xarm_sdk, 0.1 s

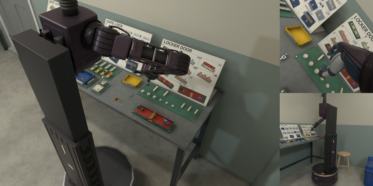R 423 -122 927, 0 1 -100, 94 35 0, 22, tips 14 15 90, 13 64 91, 5 36 62, -8 34 55, -18 32 50. Base. Camera -421 -724 1803, 57 46 -68, 63 -78 0
arm.set_servo_cartesian([423.3, -121.9, 926.7, 179.9, -0.3, 110.3])
arm.set_gripper_position(232)
arm.move_thumb(13.5, 15.5, 90.3)
arm.move_index(13.5, 63.7, 91.1)
arm.move_middle(5.3, 36.5, 62.2)
arm.move_ring(-8.1, 33.6, 55.1)
arm.move_little(-17.7, 32.3, 50.0)
base.move(0.0, 0.0, 0.0)

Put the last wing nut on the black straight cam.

arm.set_servo_cartesian([421.5, -120.2, 927.7, 179.8, 0.0, 110.3])
arm.move_thumb(14.0, 15.0, 90.3)
arm.move_index(13.1, 64.0, 91.2)
arm.move_middle(5.3, 36.5, 62.3)
arm.move_little(-17.5, 32.3, 50.1)
base.move(-32.0, 36.9, 1.6)
